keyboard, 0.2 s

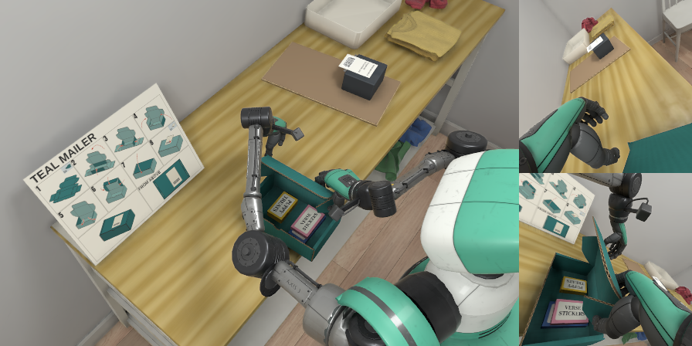R 187 1009 651, -15 98 14, -46 -19 87, 48, tips 18 20 124, 18 88 125, 4 78 125, -13 79 122, -27 80 109. L 54 1017 820, -4 99 -10, -42 -10 -90, 55, tips 15 -12 125, 21 -82 125, 4 -82 125, -12 -82 122, -27 -85 109. Base. Camera 1149, 1 81 59, 100 -1 0

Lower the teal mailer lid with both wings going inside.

R> a46 f4 s16 x12 thumb -1 -3 0 index 1 2 0 middle 0 2 0
